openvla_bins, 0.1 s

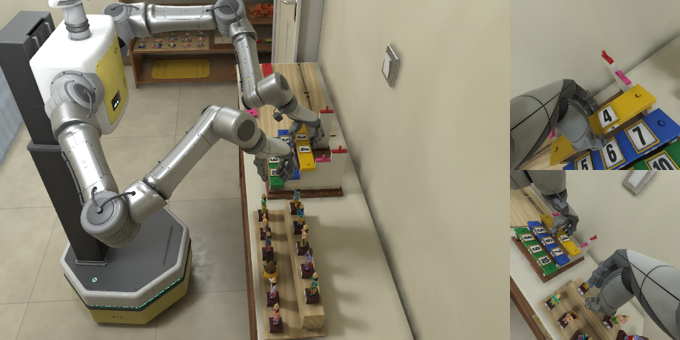R 47 10 1175, -1 73 69, 91 -27 31, 28, tips 15 29 134, 25 73 135, 7 73 135, -11 74 131. L 162 -84 1428, -1 74 68, -100 3 -6, 46, tips 13 -15 134, 25 -77 136, 6 -78 135, -12 -78 131. Base. Camera 1045, 1 -73 -68

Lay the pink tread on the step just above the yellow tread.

128 128 128 128 128 128 70 128 128 128 128 128 128 128 128 128 128 128 128 128 124 125 128 128 128 142 129 127 128 128 128 128 128 128 128 128 128 128 128 128 128
